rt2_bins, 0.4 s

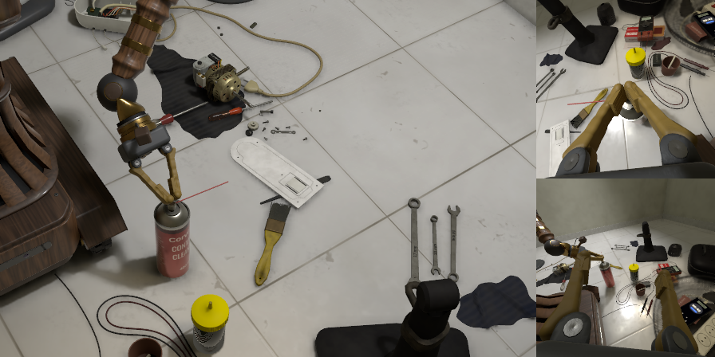R 384 -81 423, 34 93 -15, 86 -37 -36, 100. L 354 287 240, 83 2 -56, 3 -100 0, 0. Camera 1087 -131 1371, -47 41 -78, 58 81 8

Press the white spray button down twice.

0 128 128 128 128 128 128 0 128 128 112 128 128 128 255
